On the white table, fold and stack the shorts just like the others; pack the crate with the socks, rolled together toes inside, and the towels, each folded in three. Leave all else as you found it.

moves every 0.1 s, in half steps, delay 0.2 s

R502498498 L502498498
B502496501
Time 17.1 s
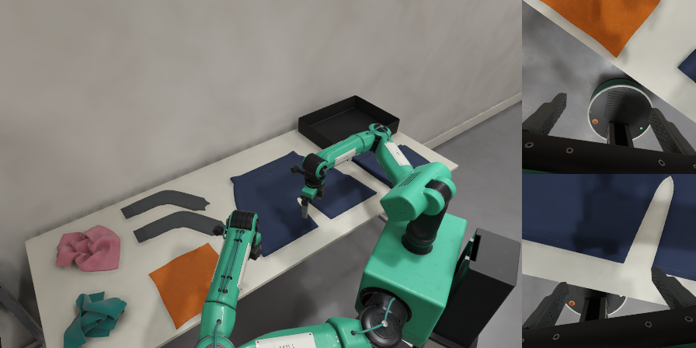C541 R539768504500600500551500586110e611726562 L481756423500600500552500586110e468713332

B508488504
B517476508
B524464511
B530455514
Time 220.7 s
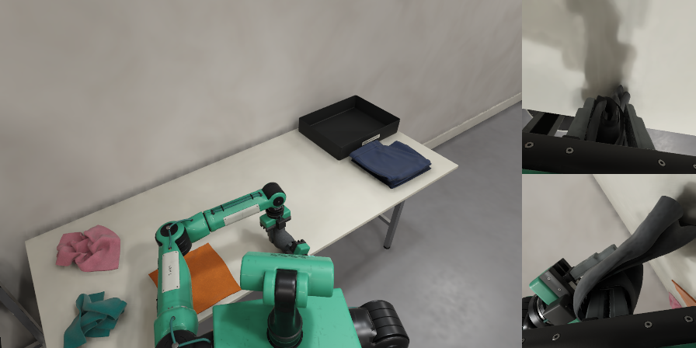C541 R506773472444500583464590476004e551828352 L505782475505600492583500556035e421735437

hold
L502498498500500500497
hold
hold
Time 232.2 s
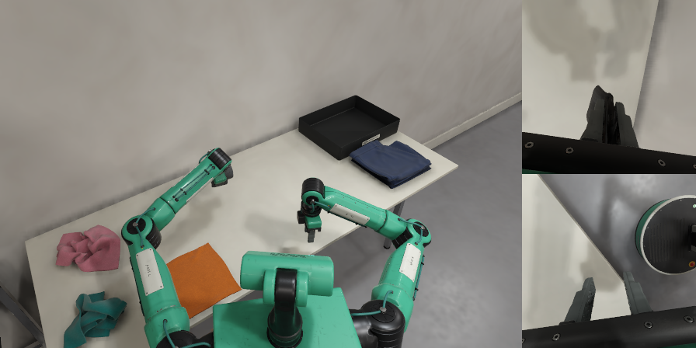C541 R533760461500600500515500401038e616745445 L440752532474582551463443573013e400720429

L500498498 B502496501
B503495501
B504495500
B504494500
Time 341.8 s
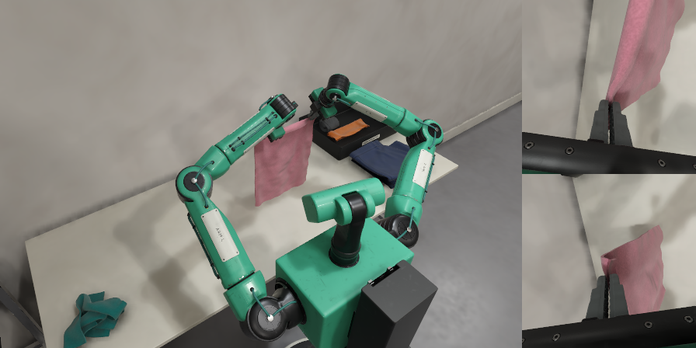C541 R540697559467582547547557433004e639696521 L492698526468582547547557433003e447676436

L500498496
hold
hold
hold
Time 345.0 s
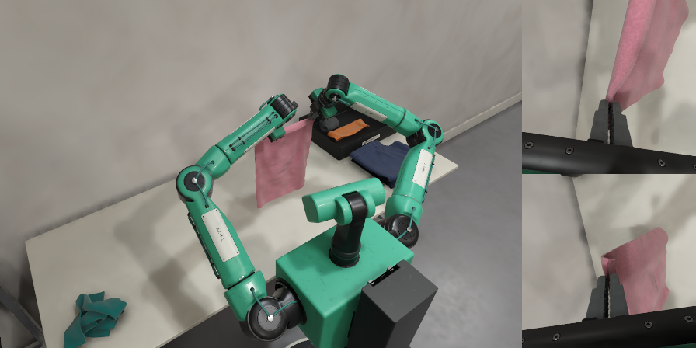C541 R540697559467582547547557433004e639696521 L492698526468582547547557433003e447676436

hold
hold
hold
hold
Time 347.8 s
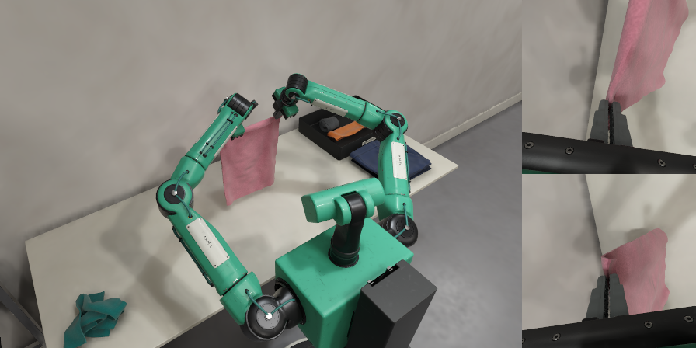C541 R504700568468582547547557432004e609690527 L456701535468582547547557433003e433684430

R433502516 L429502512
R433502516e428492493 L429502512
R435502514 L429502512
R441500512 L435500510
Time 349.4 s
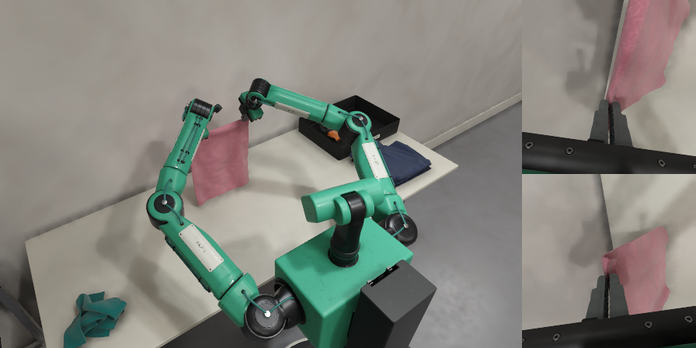C541 R473707573467582547546558433004e578690526 L425709540468582548547558433003e424692427

R526532466 L520534465
R531536458 L527536456
R537540450 L533540448
R539542446 L536542444e474514470
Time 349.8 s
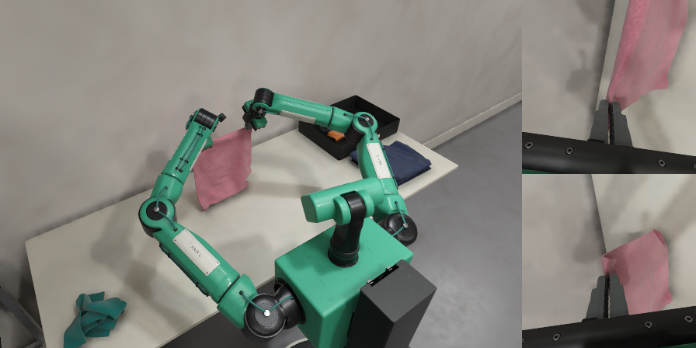C541 R476714568467582548546558433004e584692528 L429715535468582548547558433003e421695423

R540544444 L536546444e476512470
R540546444498500498500 L536548444496500500500
R542550445496500498500 L538550444494500498500
R542554445494500496500 L538554442494500498500
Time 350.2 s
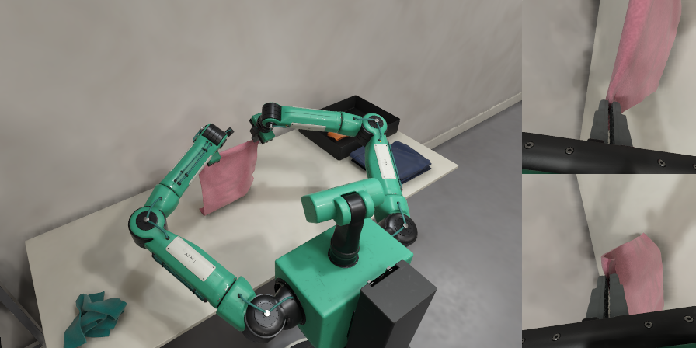C541 R485724556467582547547558433004e595695530 L437725523467582547547558433003e413698415

R542558443494502496500e530512504 L538558440494500498500
R542558439494502496500e530514504 L540560440494500498500
R544556439e530516504 L540560440494500498500
R544558439496500496500 L540558440494500498500
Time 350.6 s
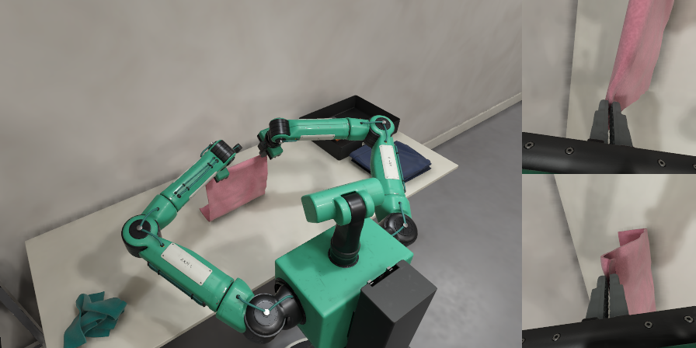C541 R491735546469584545547555431004e601698531 L444736513469584545548555431003e410701412

R544556441494500496500 L540556440494500498500
R542554443494500496500 L540554442494500498500e489518489
R540550444494500496500 L538550442494500498500e491518491
R540546442494500496500 L538548442494500496500e493516492
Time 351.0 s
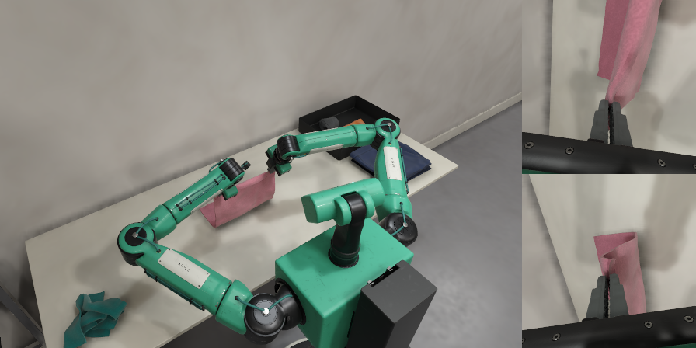C541 R501748533471586542549552429004e608702532 L453749499471586542549552429003e407706408

R540544442492500494500 L538548442492500494500
R542544443490502493500 L540546442490500493500
R542544441490502493500 L540544442490500495500
R540544442492500494500 L538542442490500495500
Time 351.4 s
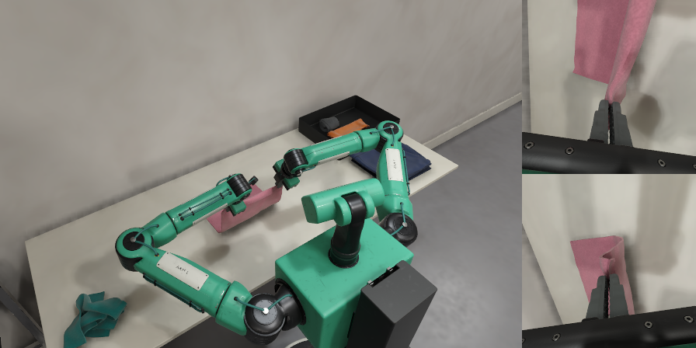C541 R507756523473588539550547428004e610705532 L460758490473588539550547428003e405709406

R540540444492500494500e506510502 L538540444490500493500
R535536448490500493500e506508502 L535538448490500493500
R533530452490500493500 L531534452490500495500
R529526458492500494500 L527528458490500495500
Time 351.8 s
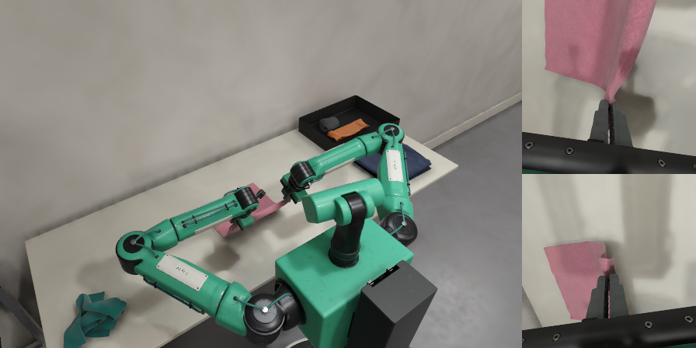C541 R515765511477591534552541425004e612708533 L467766478477591534552541425003e405712406

R524522465492500494500 L522522465490500493500
R518516473494500496500 L518516471
R515512479494500496500 L515512477494500496500
R513508481 L511508483e502500502
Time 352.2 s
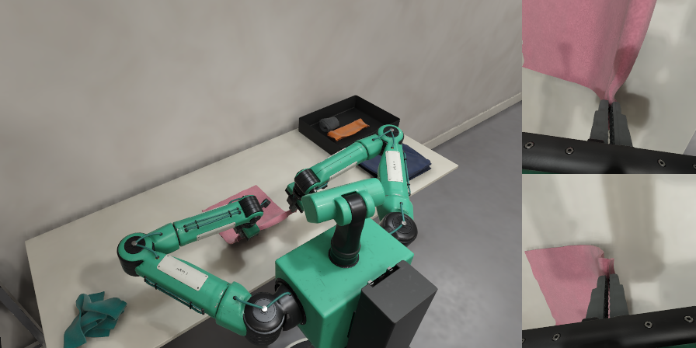C541 R521771503480594528553534423004e613710533 L473772470481594528554534423003e404716407

R509506487496500498500 L509506487496500498500
R504502492
hold
L500500498498500500500
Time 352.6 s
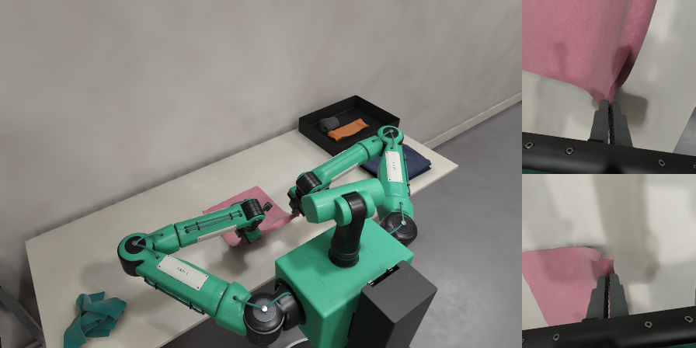C541 R523773501482595526554531422004e613711533 L475774467482595526554531422003e404716407

hold
R502498498500500498500
R498500502496500496500 L498498500496500498500
R494500508489500491500 L494500506488500493500
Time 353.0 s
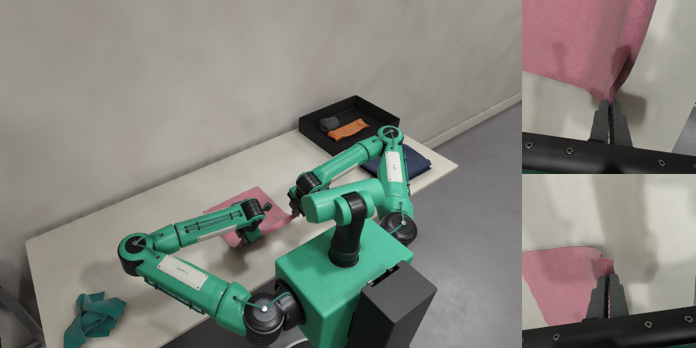C541 R523773501482595525554531422004e613711533 L475774467482595525554531422003e405716408

R491502513485500489500 L489502509485500489500
R489502517485500489500 L489504513483500489500
R487502519483500489500 L487502515483500487500
R485502521479500487500e484504503 L485504519479500485500
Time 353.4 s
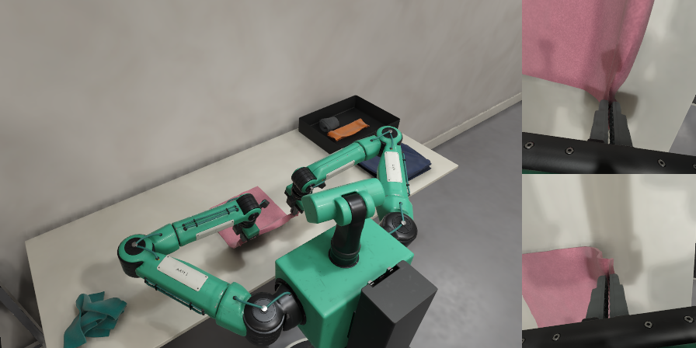C541 R521773503489598516556520419004e611712534 L473775470488598516555520419003e404718407

R482504527477500485500e476502502 L483506523477500483500
R480506531477500483500e468506504 L480508527477500485500
R480508531477500483500e464516506 L480506527477500485500
R480508531477500483500 L480508527475500484500
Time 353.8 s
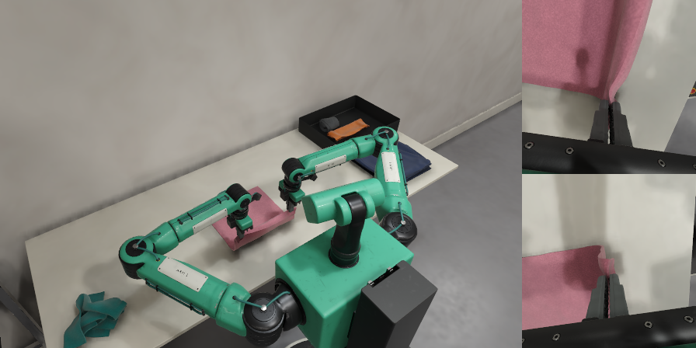C541 R518774508498600502557503418004e609712534 L470776474499600503557503418003e404720408

R480510529479500485500 L480510525477500485500
R480510529481500487500 L481510523479500487500
R482512527481500487500 L483512521481500487500
R484514527481500487500 L485514521481500487500
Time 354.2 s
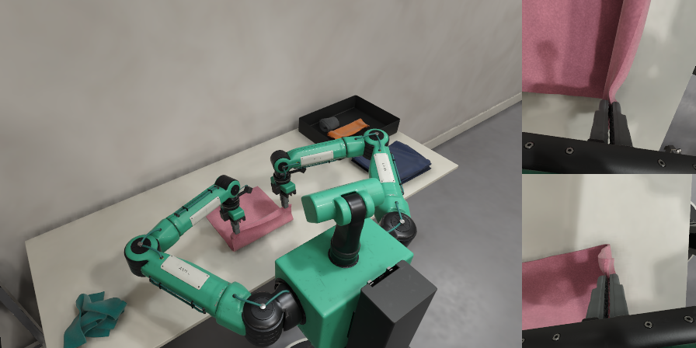C541 R512777516511598484556481419004e599716535 L465778481511598484555480419003e407724413

R484518525481500487500 L485516521481500487500
R484518525481500485500 L485518521481500489500e518518533
R485520523481500485500 L485520519481500489500e520516533
R485520521483500487500 L485520517479500487500e524520536
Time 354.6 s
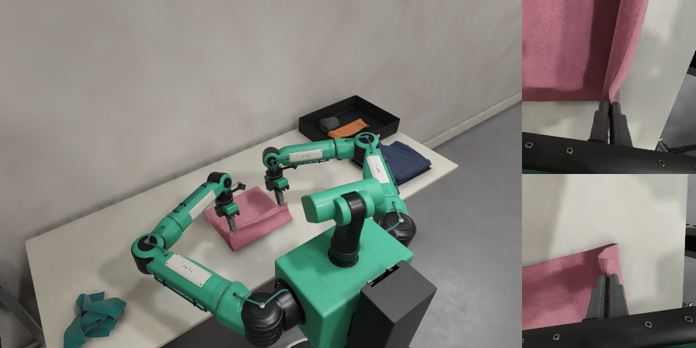C541 R509780521520593470553463423004e591721536 L462782486521593470553464423003e410729419

R489522519483500487500 L485522517481500487500
R489522521485500489500 L485522517483500489500
R489528517485500489500 L487528513485500491500
R487528517485500489500 L489528513485500491500
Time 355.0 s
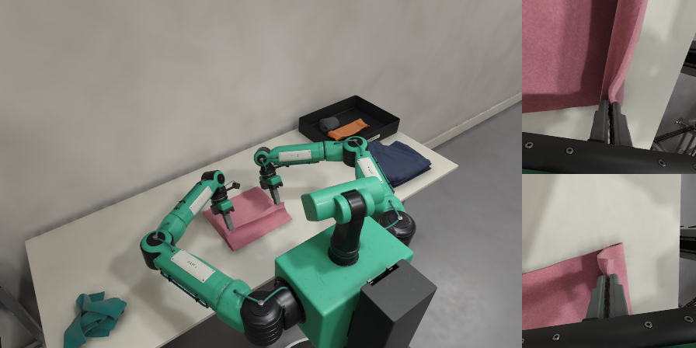C541 R505785526528586458549449429004e582725535 L459786491529586458549449429003e414733425

R489530517485500489500 L489532513485500491500e530518536
R491530515487500489500e447526487 L489532513485500491500e532508536
R495522510491498491500e457512489 L491522509488500493500e528504532
hold
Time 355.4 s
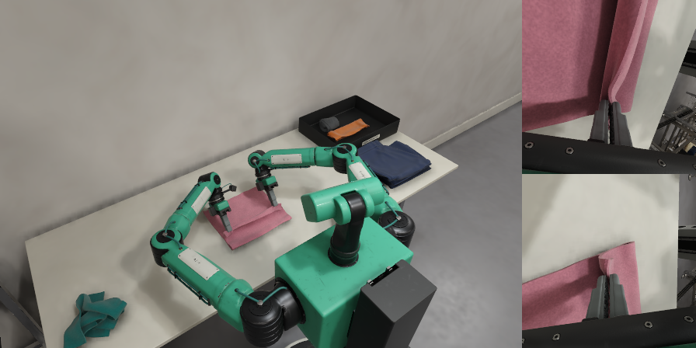C541 R503791529534579449545439435004e575730534 L457792494535579450545439435003e418736430

R502500498
hold
hold
hold
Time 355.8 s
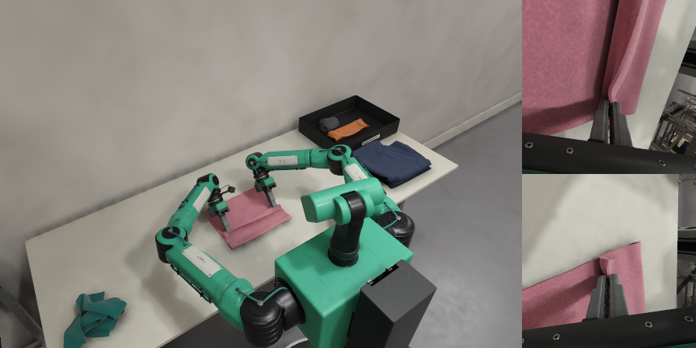C541 R502793530536577447544436437004e570732533 L456794495537576447543436437003e421737433

hold
hold
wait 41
R500496502 L496498500
R496496506 L494496504
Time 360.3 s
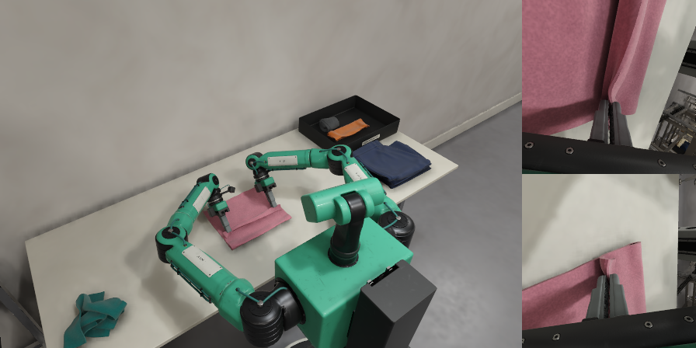C541 R502793531536577447544436437004e570732533 L456794495537576447543436437003e421737433

R496496508 L494496506
R498498504500500500507 L496498504500500502510
L498498500500500502507
hold
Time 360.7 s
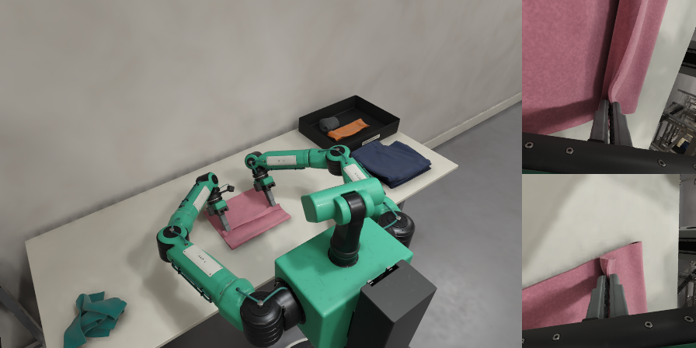C541 R501793532536576447544436437011e569732532 L455794496537576447544435437013e422737434

hold
R500496498502500500506 L502498498500500500506
hold
L500498498502500500500
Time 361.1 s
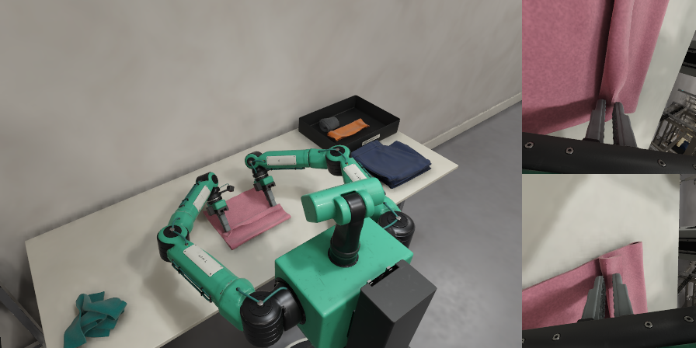C541 R501793532536577447544436437017e569732532 L455794496537576447544436437016e422737434

R500500502506500502500 L498500500506500504500
R496500506510500507504 L496500504512500507504
R493498510513500509500 L493498510513500509500
R491498513513500511500 L489498513513500509500
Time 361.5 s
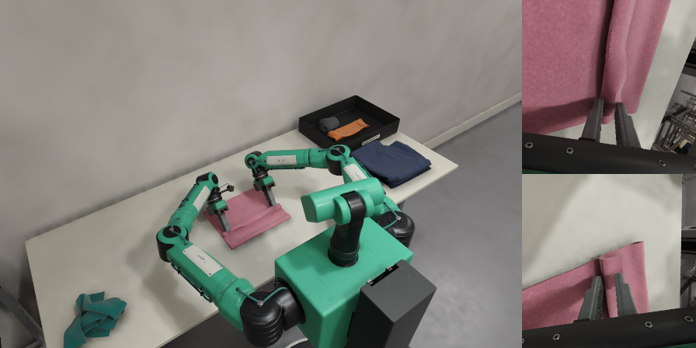C541 R501793533535579450545439435021e570731532 L455794497535579450545439435020e421736433

R489500515513500511500 L489500515513500509500
R489500515513500509500 L489500515513500509500
R489500515513500509500 L489498515513500509500
R489500515513500509503 L489498515513500511503
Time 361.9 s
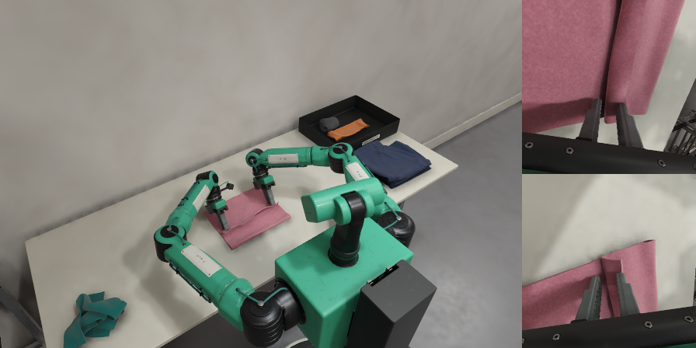C541 R498793536529586458549449429021e571729533 L452795500529586458549449429020e420734432

R489500515513500509500 L489500515513500511500
R487500517515500511500 L487500517515500509500
R487500517515500511500 L485500517515500509500e500486502
R487498517513500509500 L487498517513500511500e502484502
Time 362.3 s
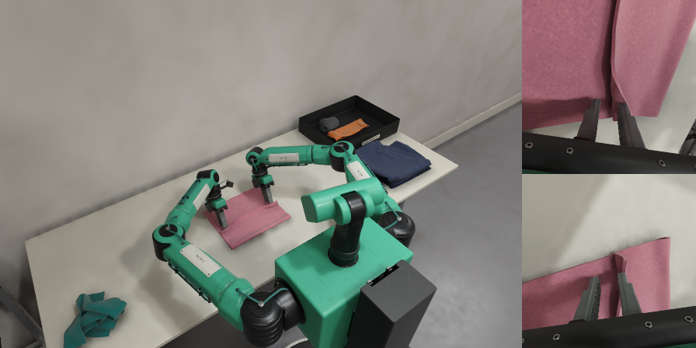C541 R496794540523591467552460425024e572727533 L450795504523591467552459425023e419732431

R487498519513500509500 L487498519513500511500
R487498519513500511504 L487498519513500509504
R487494521515500511500 L485496519513500509500
R485492521513500509503 L485492519513500509500
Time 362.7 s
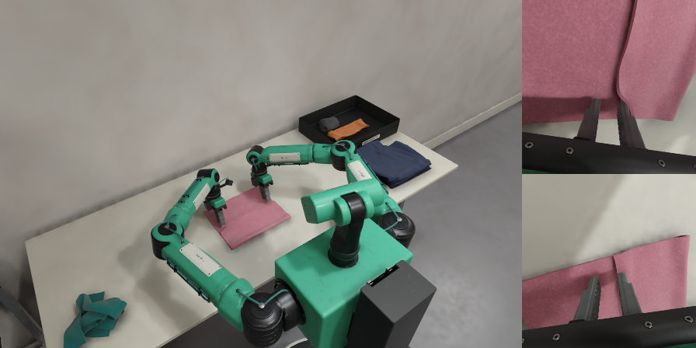C541 R493794544517595475554469422024e573726533 L447795508517595475554469422024e419730431

R485488521513500509500e494488498 L485486521513500509500
R483484521513500509500e492486497 L485482523513500509504
R485478523513500509500e494486498 L482478525513500511500
R485478521513500509500 L485478523513500509500
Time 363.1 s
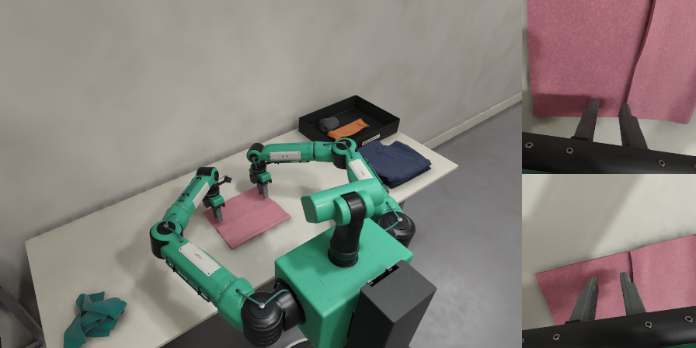C541 R490792549511598484556481419030e574724533 L443793513511598484556480419031e418728431

R491484513 L491486513510500507500
R498494504502500502503
R500498500 L500498498
hold
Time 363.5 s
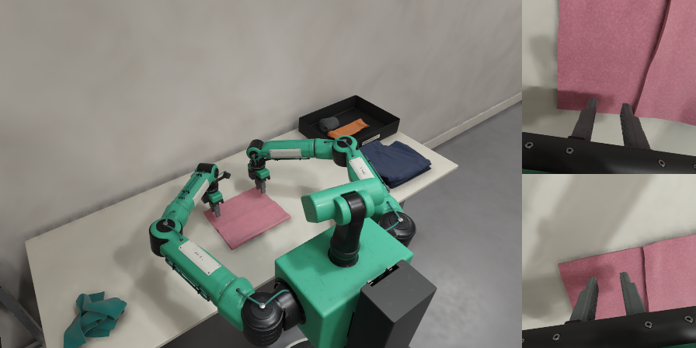C541 R487789553506599491557489418030e574721533 L441790517506599491557490418031e418725431

hold
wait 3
R502498500 L502498498
hold
hold
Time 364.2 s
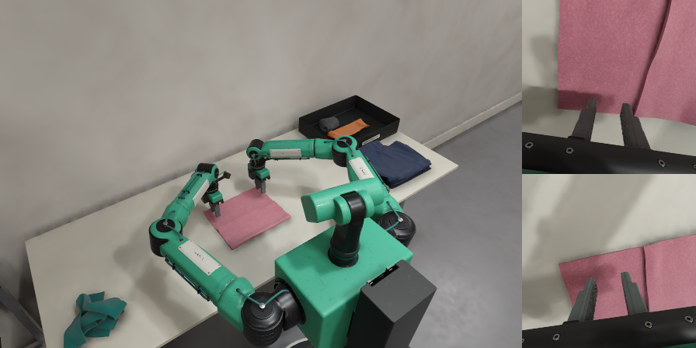C541 R487789553506599491557489418033e574721533 L441790517506599491557490418031e418725431

hold
R493502510504500502500 L489502511504500502500
R483506523508500504503 L478504525506500504503
R478510529510500507500 L474508528508500504500
R480510525508500506500 L478510527508500504500
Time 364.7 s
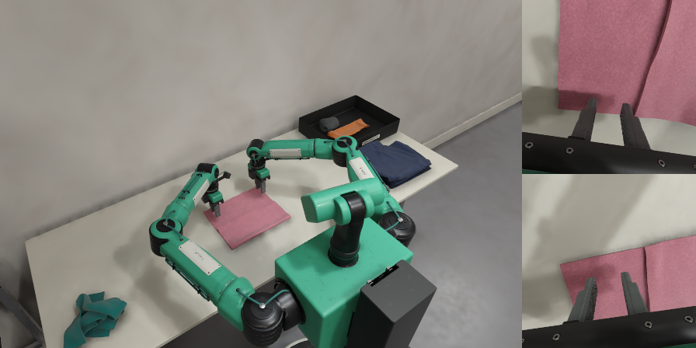C541 R486789555505600493557491418034e572722533 L439791519505600493557492418033e419725432

R487510521508500504500 L483510521508500506500
R489508515508500504500 L487510515508500506500
R493510510506500504500 L489512509506500504500
R494514506 L492514505
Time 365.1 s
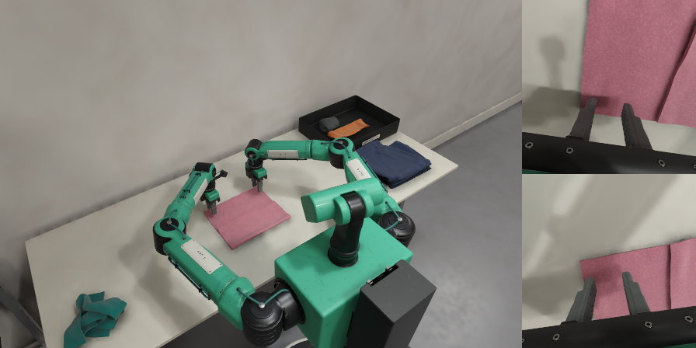C541 R482792560501600498557498418036e570723532 L435793524501600498557498418034e421727434

R496518504 L496516504
R498518504 L496518504
R500518502 L496518502
R500518500 L498518500
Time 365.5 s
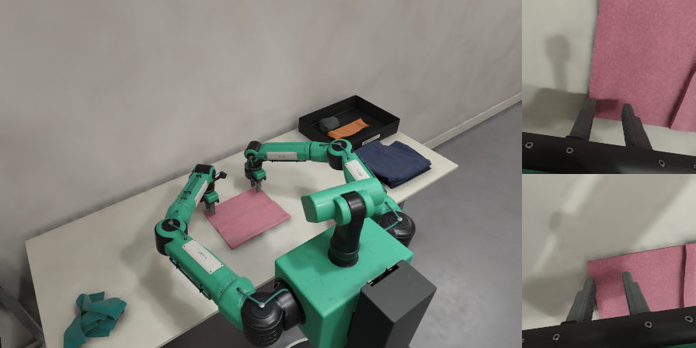C541 R481795562500600500557500418036e569725532 L434796526500600499557500418034e421728434

R500512498 L502512498
L502504498
hold
hold
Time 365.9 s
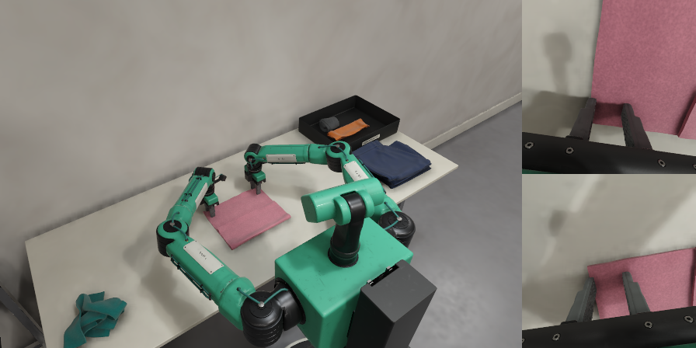C541 R481798562500600500557500418036e568727532 L433800526500600500557500418034e422731435

R502502496500500500494 L502500496500500500496
R504502494500500500490 L502500496500500500490
R504502494 L502500494
R504502494500500500496 L504500494500500500497
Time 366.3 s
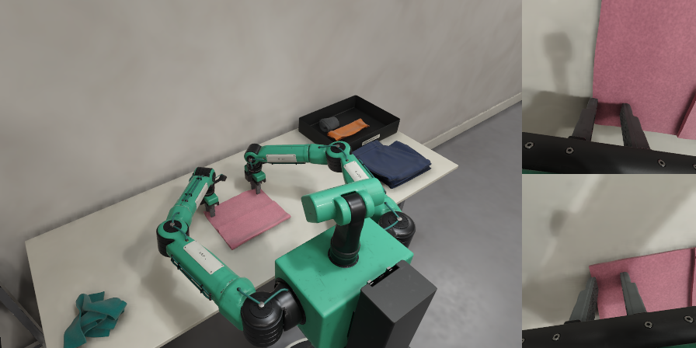C541 R481798562500600500557500418026e569727532 L433800526500600500557500418024e422731435

R504502494 L504500494e502498500
R504502494500502500495 L504500494500500500495e502494500
R506502492 L502500494
R506502494500500498495 L502502494500500500495
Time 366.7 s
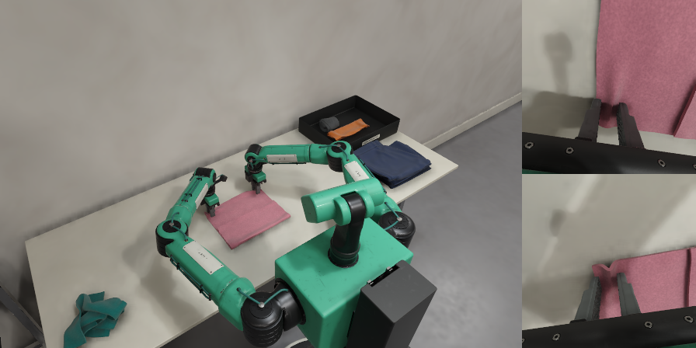C541 R481798561500600500557500418017e569727532 L434800526500600500557500418017e422730434

R504502494 L504500492
R504502494500500500497 L504500492500500500497
R504502492
R506502494500500500497 L502500494500500500497
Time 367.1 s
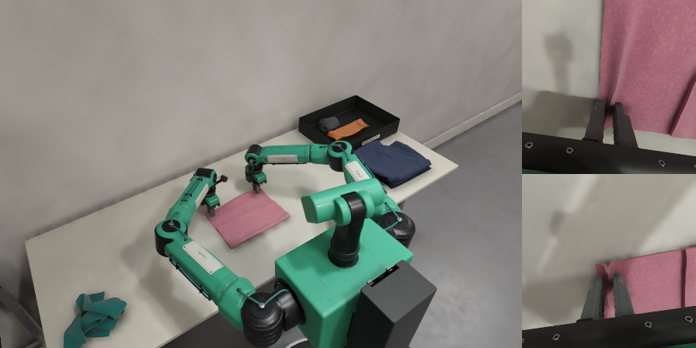C541 R482798560500600500557500418009e570726533 L434800525500600500557500418008e421729433

R504502494 L503500492
R504502494 L503500492
R504502492 L502500494
R506502492 L504500494
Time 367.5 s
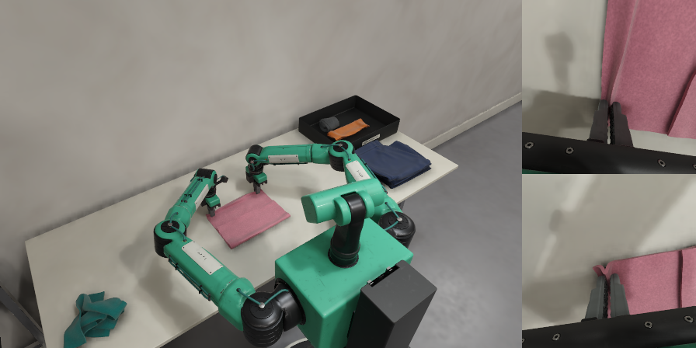C541 R482798560500600500557500418005e571726533 L435800524500600500557500418004e420729433

R504502494500500500490 L502500494500500500490
R504502498
hold
hold
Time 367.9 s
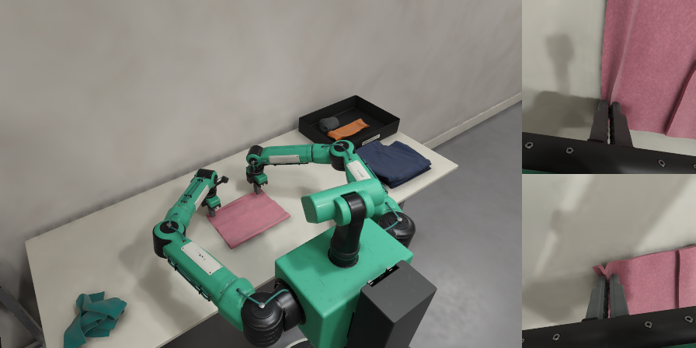C541 R483798559499600500557501418004e572726533 L435800523500600500557500418004e420729432

R504490496502500500500 L502488496502500502500
R506476494506500502500 L502476494506500504500
R506468492508500504500 L505468490508500504500
R509466489508500506500 L507466486508500504500
R509468487508500506500e518478503 L509468487508500506500
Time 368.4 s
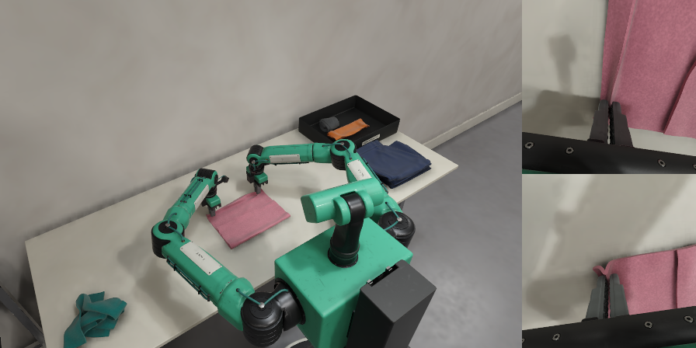C541 R483795559498600503557503418004e575724534 L435797523498600503557504418004e418727430

R511468487510500507500 L509468487510500507500
R511468483512500507500 L511468485512500507500
R513468479513500509500 L513468479511500509500
R516466473513500509500 L516466475513500509500
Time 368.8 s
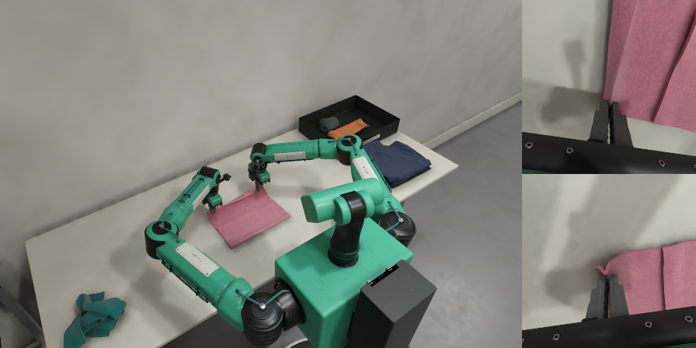C541 R485789556494599509557511418004e581718534 L437791520494599509556511418004e415722426

R520464471513500509500 L520466473513500509500
R522468469513500509500 L520468469513500509500
R522472467513500511500 L522472467513500511500e488476475
R522478465513500511500 L522478467513500511500e489478477
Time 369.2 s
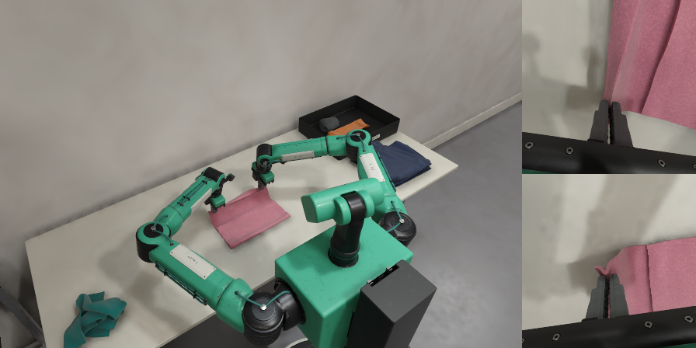C541 R488783552488598517556521420004e587714535 L440785516489598517556521420004e412719421

R522482465513500509500 L522484469515500509500e489484477
R522492467513500509500 L522494469513500509500
R522500467515500511500 L520500467513500509500
R522506467515500511500e522496499 L522506467513500511500
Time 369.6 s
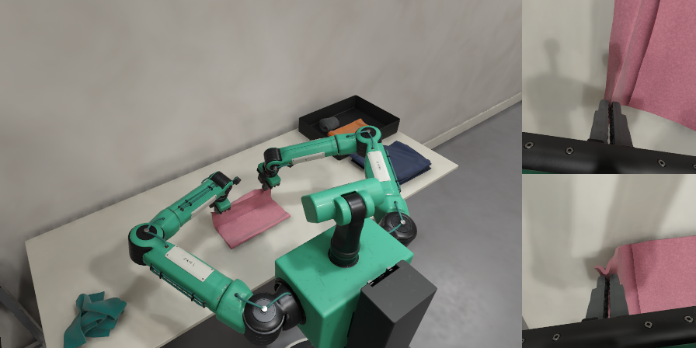C541 R493779544481594528554534423004e597711535 L445780509481594528554534423004e408714414

R522510465513502509500 L524510467515500511500
R522514465513500509500 L522514467515500511500
R522518467513500509500 L520518469513500509500
R520518471515500511500 L520518473513500509500
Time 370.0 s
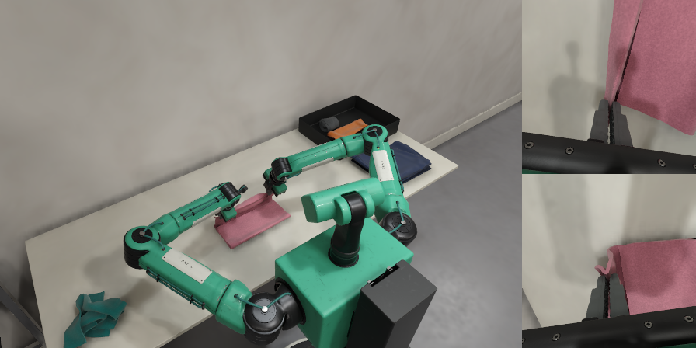C541 R497780538475590536551544426004e601710534 L449781503475590536551544426004e407713411

R518516473515500511500 L520518475513500509500
R518516475511500509500 L516518475511500509500
R515518477510500507500 L513518477510500507500
R513520477508500504500 L513520479510500507500
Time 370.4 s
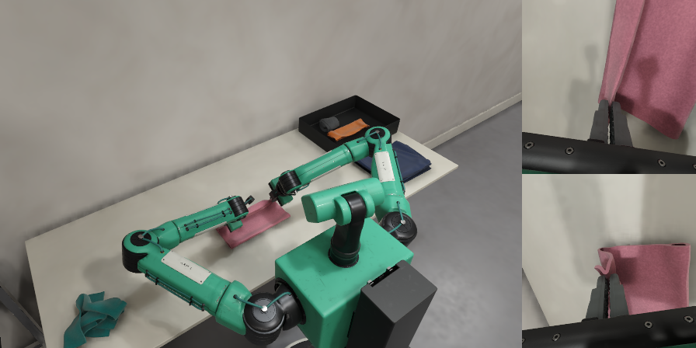C541 R502784532468583546547556432004e605714535 L454786497469583546547555432004e406717410

R513522479510500505500 L513522481508500506500
R511522483510500505500e498514504 L511524483508500506500
R511522485508500506500e498514502 L511522485508500506500
R507512490 L507514490
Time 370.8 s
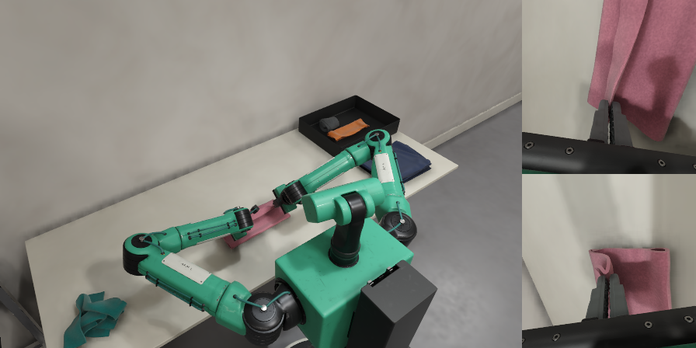C541 R504788528465579550545561435004e605717535 L456790493466579550545561435004e405719410

hold
R500498498 L502498498502500500500
hold
hold
